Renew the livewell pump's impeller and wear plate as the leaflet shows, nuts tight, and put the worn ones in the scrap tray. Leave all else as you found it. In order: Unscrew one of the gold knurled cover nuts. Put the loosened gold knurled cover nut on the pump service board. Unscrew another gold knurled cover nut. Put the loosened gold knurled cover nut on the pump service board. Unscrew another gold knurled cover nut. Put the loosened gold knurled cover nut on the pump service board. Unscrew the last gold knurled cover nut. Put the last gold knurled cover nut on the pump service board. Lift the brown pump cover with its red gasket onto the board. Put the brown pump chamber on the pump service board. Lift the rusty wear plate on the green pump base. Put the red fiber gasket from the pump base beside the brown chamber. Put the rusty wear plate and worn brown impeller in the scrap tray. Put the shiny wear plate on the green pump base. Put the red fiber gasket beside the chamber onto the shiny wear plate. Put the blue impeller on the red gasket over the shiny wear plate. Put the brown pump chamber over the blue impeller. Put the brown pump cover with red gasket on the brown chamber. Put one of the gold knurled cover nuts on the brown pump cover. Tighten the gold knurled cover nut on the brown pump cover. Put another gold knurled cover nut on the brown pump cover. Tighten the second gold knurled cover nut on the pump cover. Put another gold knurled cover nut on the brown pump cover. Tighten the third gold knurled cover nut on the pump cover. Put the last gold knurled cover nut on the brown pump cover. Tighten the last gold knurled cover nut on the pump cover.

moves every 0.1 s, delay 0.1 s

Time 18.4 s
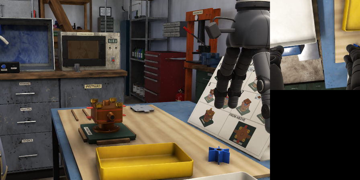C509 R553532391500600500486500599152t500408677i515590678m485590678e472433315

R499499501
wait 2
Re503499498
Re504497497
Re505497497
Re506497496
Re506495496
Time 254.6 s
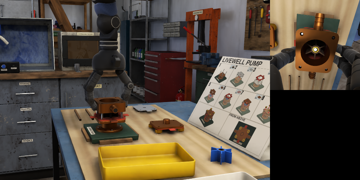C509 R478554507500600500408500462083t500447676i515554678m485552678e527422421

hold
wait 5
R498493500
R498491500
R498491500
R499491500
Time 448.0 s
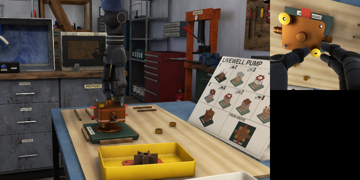C509 R483550518499600500440500580028t500474677i515524678m485525678e525422426

R500498501500453499500e495490502
R499499501500453500500
R499499502500453500500e494490502
R499499501500452500500
R498498501500452500500e493489503
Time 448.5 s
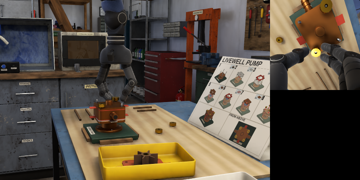C509 R483550518500600500400500503028t500474677i515524678m485525678e522416428

R499498501500453500500
R499499502500453500500
R499499501500453499500e493489504
R498498501500452499500
R498499500499451500500e491488504
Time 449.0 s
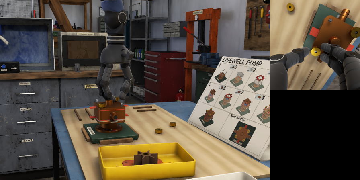C509 R483550519500600500435500424028t500474677i515524677m485525678e517409430

R498500501500450500500
R499499501500451500500e492489503
R498498501500451500500
R498498501500451500500e491488504
R497499500500451500500
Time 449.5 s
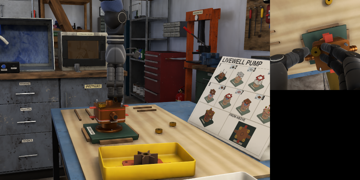C509 R482550519500600500524500403027t500474677i515524678m485524678e512402432

R498499500500451500500e490488504
R498499500500450500500
R498499500500451500500
R498498500500451500500e490489504
R498499499500451500500
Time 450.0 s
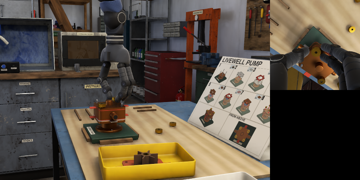C509 R482550519500600500592500462028t500474677i515524678m485524678e506395435

R498499499500451500500e488488506
R498499499500451500500
R498498500500450500500
R499499500500462500500
R499499500500482500500
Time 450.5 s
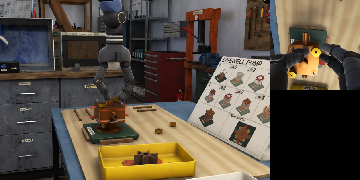C509 R482550518500600500589500546028t500474677i515524678m485524678e499389437

hold
hold
hold
Rt500505500i500496500m500494500
hold
Rt500505500i500496500m500494500
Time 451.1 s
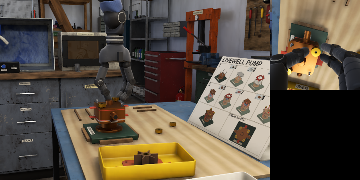C509 R482550518500600500587500549023t500476677i515522678m485522678e499388437

Rt500505500i500496500m500495499
Rt500504500i500496500
R498499501500503500500t500499500i500496501m500499500
R498499501500520500500t500502499i500500499m500498499e504505499
R499499501500539500500t500505498i500499499m500495499
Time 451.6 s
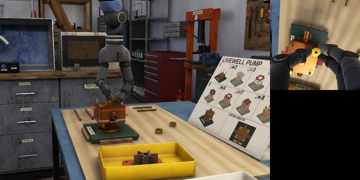C509 R482550518500600500590500544015t500480677i515517678m485518678e500389437

R499499501500548500500t500508497i500497498m500493498
R499499501500550500500e514514496
R499499501500550499500t500507498i500496499
R499499501500549499500
R499499501500549500500e513515495
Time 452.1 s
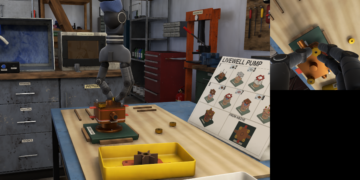C509 R482550519500600500590500457012t500482676i515516677m485517678e507396434

R500499501500549500500t500507497m500494498
R500499500500549500500t500508497e512514495
R500499500500549500500
R499499500500549500500
R499499500500550500500e511514496
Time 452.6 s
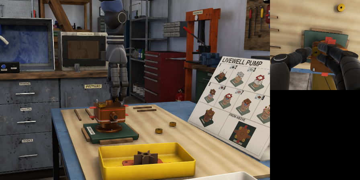C509 R482550519500600500519500402012t500481676i515516677m485516678e513404431

R499499499500550499500
R499499499500549499500
R499499499500548500500e510514496
R499499499500547500500
R498499499500547500500e508513497
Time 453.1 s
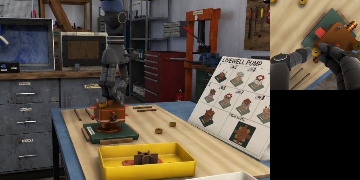C509 R483550519500600500433500426012t500481677i515516677m485516678e518410429

R498499499500547500500
R498499499500547500500e508514497
R498499499500548500500
R497499499500548500500e508513497
R497499499500547500500
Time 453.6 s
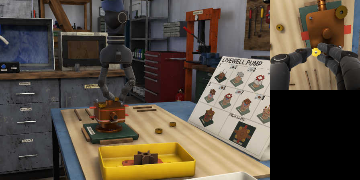C509 R483550518500600500400500507012t500481676i515516677m485516678e523417427

R497499499500547500500e507512498
R497499500500547500500
R497499500500547500500e506513499
R497499500500547500500
R497499500500547500500e505512499
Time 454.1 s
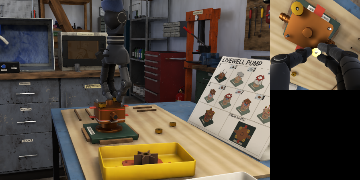C509 R483550518500600500443500582012t500482676i515516677m485517678e526423426

R497499501500547500500
R497499501500547500500e505512499
R497499501500548500500
R497499501500548500500e505512500
R498499501500538500500
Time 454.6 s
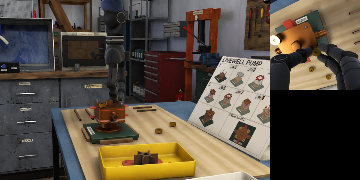C509 R482550518500600500529500596012t500482676i515516677m485517678e528429426

R498499501500519500500
R498499501500505500500
hold
hold
Rt500504499i500498500m500496499
R499499501500497500500t500501500i500499500m500499500
